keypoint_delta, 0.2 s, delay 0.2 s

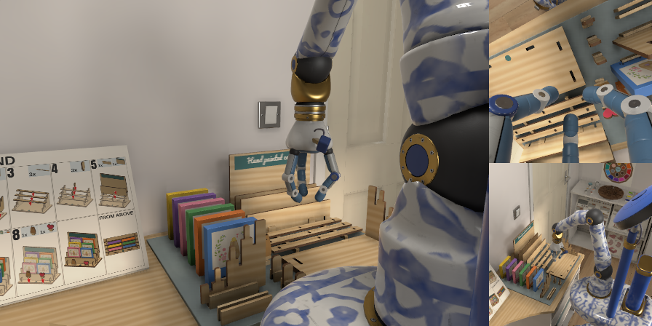R 126 194 668, 0 100 2, -91 -1 41, 32, tips 0 -24 147, 21 12 146, -21 12 146. Base. Camera 382, 0 19 98, 100 1 0

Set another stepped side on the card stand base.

R432501464486500489510499509t500499499i500500500m500500500
